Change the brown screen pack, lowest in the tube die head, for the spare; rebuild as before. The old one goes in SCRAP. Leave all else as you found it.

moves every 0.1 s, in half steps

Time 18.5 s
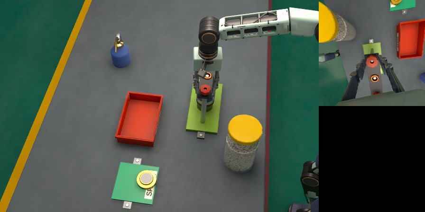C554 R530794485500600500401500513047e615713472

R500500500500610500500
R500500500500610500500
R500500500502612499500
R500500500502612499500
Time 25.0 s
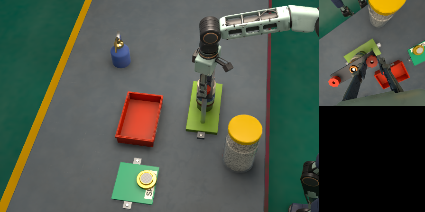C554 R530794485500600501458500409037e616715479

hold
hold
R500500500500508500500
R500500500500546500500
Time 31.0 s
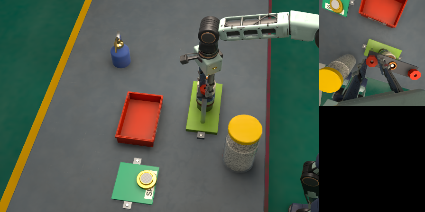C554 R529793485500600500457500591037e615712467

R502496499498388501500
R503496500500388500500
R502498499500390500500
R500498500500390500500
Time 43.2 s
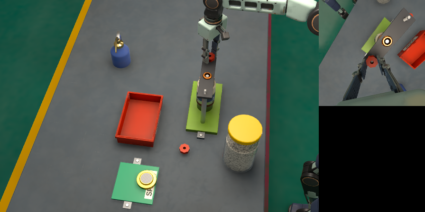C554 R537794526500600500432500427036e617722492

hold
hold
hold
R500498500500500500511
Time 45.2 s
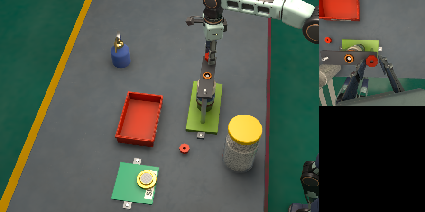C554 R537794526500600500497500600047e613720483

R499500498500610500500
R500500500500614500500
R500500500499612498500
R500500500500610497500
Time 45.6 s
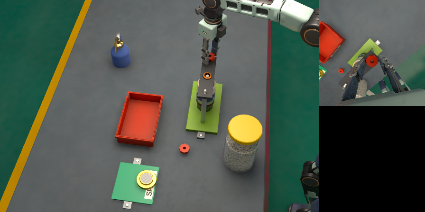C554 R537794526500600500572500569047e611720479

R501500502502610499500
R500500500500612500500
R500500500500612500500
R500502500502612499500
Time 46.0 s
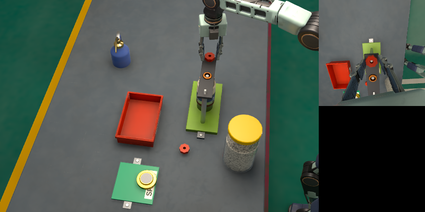C554 R537794526500600500600500492047e609721476

R500500500502612499500
R500500500500610500500
R500500500500612500500
R500500500502610499500
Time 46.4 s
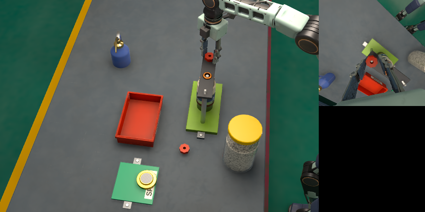C554 R537794526500600500569500428047e607722473

R500500500502610499500
R500500500500610500500
R500500500500610500500
R500500500500586500500
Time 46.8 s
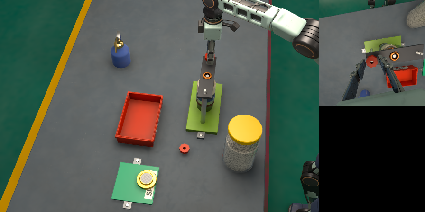C554 R537794526500600500486500401047e604723470

R500500500500542500500
hold
hold
R500500500500500500460
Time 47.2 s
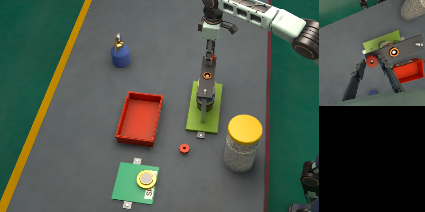C554 R537794526500600500476500403047e604723469

R500500500500500500460
R500500500500500500460
R500500500500500500463
hold
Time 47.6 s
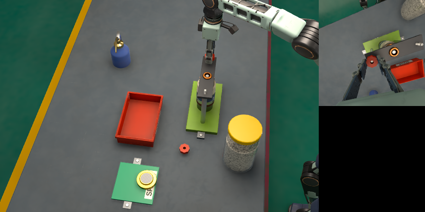C554 R537794526500600500476500403037e604723469

hold
R500500500500474500500
R500500500500430500500
R500500500500400500500
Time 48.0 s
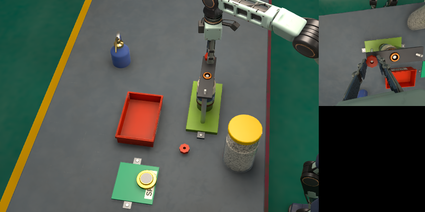C554 R537794526500600500509500400036e604723470

R500500500500390500500
R499500498500388500500
R499500498498390501500
R499500498498388501500
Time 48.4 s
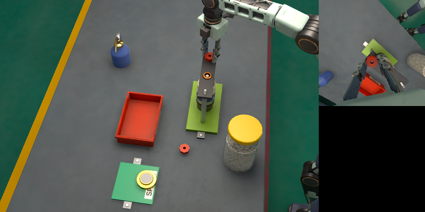C554 R537794526500600500580500440036e607722473

R500500497498390501500
R500500497498390501500
R500500497498388501500
R500500497498388501500
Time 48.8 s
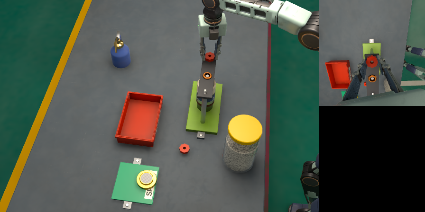C554 R537794526500600501600500508036e609721476

R500500497498390501500
R500500497497388500500
R502500499497388500500
R503500498497390500500
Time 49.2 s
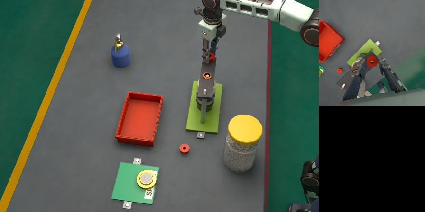C554 R536794526500600501562499578036e611720479

R503500498497388500500
R503500498497390500500
R503500498497390500500
R502500499497388500500
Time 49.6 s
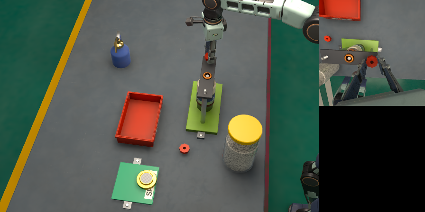C554 R536794526500600501474499596036e613720483

R503500500497388500500
R503500500497388500500
R503500500497388500500
R503500500497388500500
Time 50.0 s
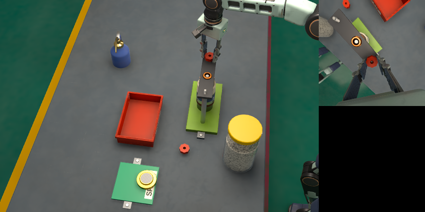C554 R537794526499600501411499546036e615720486

R503498500497388500500
R503498500497388500500
R501498502499388498500
R500498500499388498500
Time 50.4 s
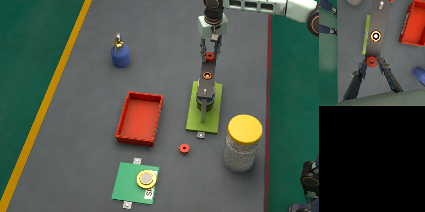C554 R537794526499600500407500464036e617721490

R500498500500390500500
R500498500500414500500
R500498500500458500500
hold
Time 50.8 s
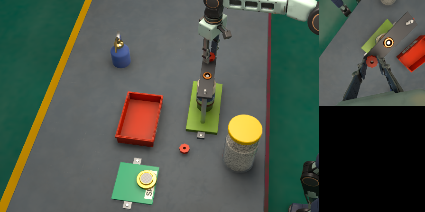C554 R537794526500600500434500424036e618722492

hold
R500498500500500500511
hold
hold
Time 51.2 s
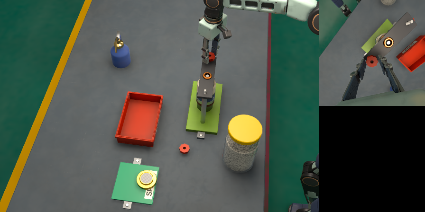C554 R537794526500600500435500424048e618722492

hold
R500502500500508500500
R500502500499546498500
R500500500499588498500
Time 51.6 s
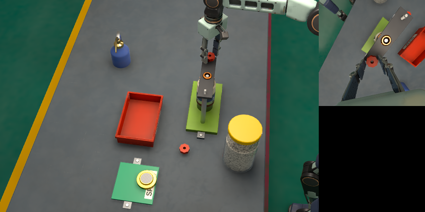C554 R537794526500600500418500442047e617722492

R499500498502606499500
R500500500502610499500
R500500500500612500500
R500500500500612500500
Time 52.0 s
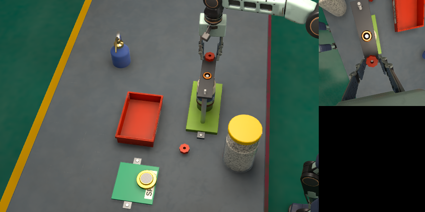C554 R537794526499600500402499520047e616721488

R499500498500608497500
R500500500500612497500
R500502500500610500500
R501500502500612500500
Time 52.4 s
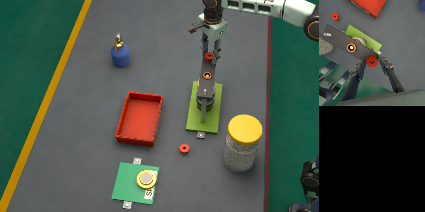C554 R537794526500600500448500586047e614720485

R500498500502612499500
R499500498502612499500
R500500500500610500500
R501500502500612500500
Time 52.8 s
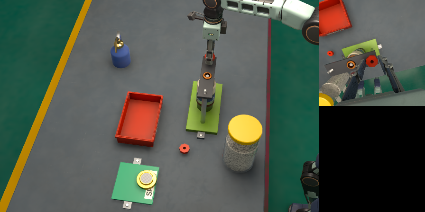C554 R537794526500600500529500596047e612720481

R500500500499610498500
R499500498499610498500
R500500500502612499500
R501500502502612499500
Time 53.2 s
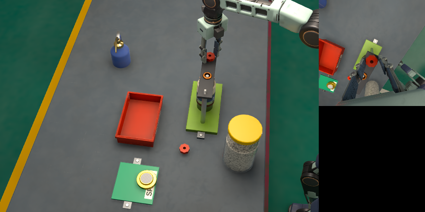C554 R537794526500600500590500544047e610720478

R500500500500612500500
R500500500500612500500
R500500500502612499500
R499500498502610499500
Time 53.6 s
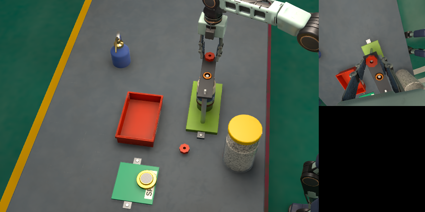C554 R537794526500600500593500463047e608721475

R500502500500608500500
R500500500500612500500
R501500502500612500500
R500500500502612499500
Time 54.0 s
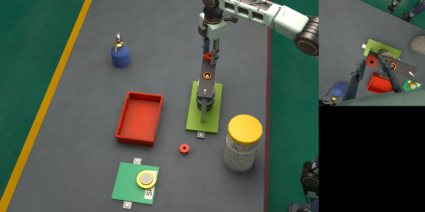C554 R537794526500600500535500406047e606722472

R500500500502612499500
R500500500500604500500
R500500500500566500500
hold
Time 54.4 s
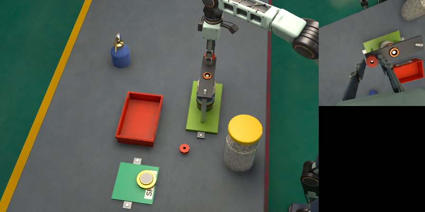C554 R537794526500600500477500403047e604723469

hold
R500500500500500500460
R500500500500500500460
R500500500500500500460
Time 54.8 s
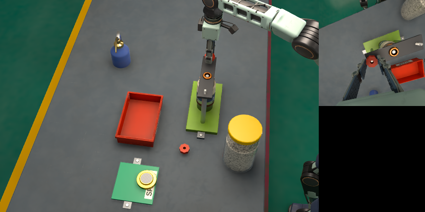C554 R537794526500600500476500403038e604723469

R500500500500500500462
hold
hold
R500500500500492500500
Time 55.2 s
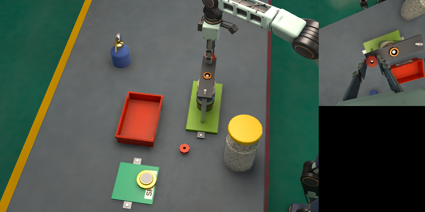C554 R537794526500600500476500403037e604723469

R500500500500454500500
R500500500500412500500
R500500500498392501500
R500500500498390501500
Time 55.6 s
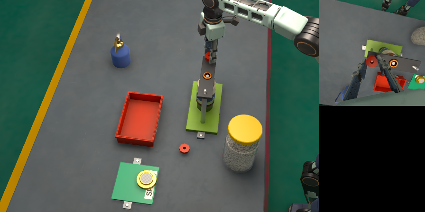C554 R537794526500600500539500408037e605722471

R500500500498388501500
R499500498498390501500
R499500498498390501500
R500500497498388501500
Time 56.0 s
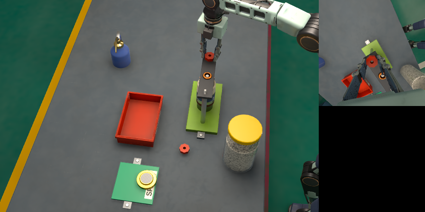C554 R537794526500600501594500467037e608721474

R500500497497388500500
R500500497497390500500
R500500497498390501500
R502500499497390500500
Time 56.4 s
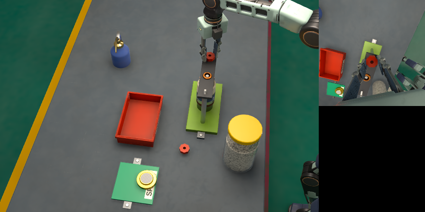C554 R537794526500600501588500547037e610720477

R502500499497388500500
R502500499498388501500
R502500499498388501500
R502500499498388501500
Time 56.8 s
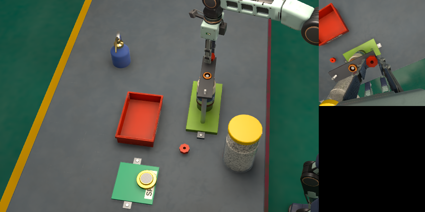C554 R536794526500600501525499597037e612720481

R502500499498388501500
R502500499497390500500
R502500499497388500500
R502500499497390500500
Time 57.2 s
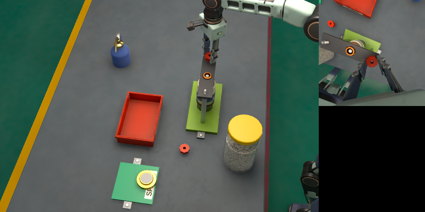C554 R536794526500600501445499584037e614720484

R503500500497392500500
R503500500497388500500
R503500500497390500500
R502500499498388501500
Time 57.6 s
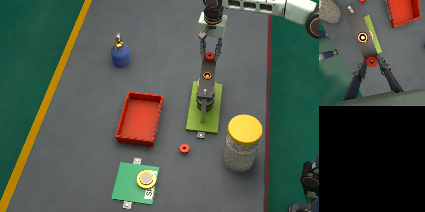C554 R537794526500600500401499516037e616720488

R502500499500388500500
R500500500500390500500
R500500500498388501500
R500500500500396500500
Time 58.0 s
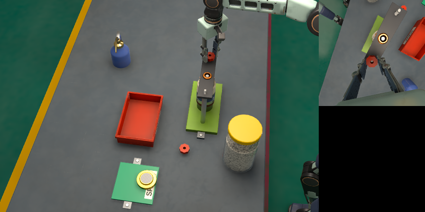C554 R537794526500600500421500438037e617722491

R500500500500436500500
R500500500498476501500
hold
hold
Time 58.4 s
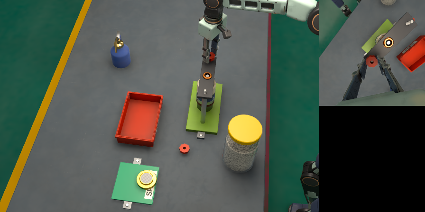C554 R537794526500600500435500424037e618722492

R500500500500500500510
hold
hold
hold
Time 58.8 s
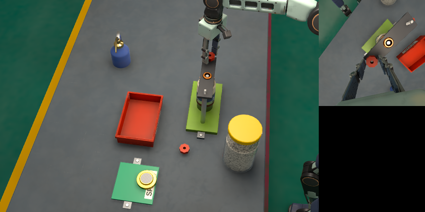C554 R537794526500600501435500424047e618722492

R500500500498508501500
R500500500500546500500
R500500500499588498500
R499498498499608498500
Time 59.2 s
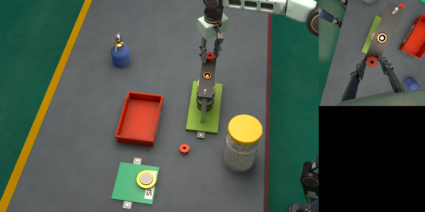C554 R537794526500600500413500451047e617722491

R500500500502610499500
R500500500502612499500
R500500500500612500500
R500500500500608500500
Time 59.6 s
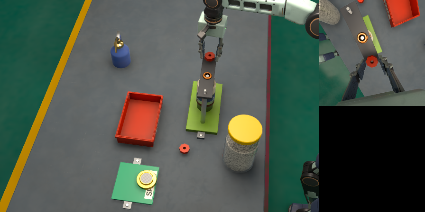C554 R537794526499600500408500540047e615721487

R500500500500612497500
R499500498500610497500
R500500500500610500500
R501500502500612500500
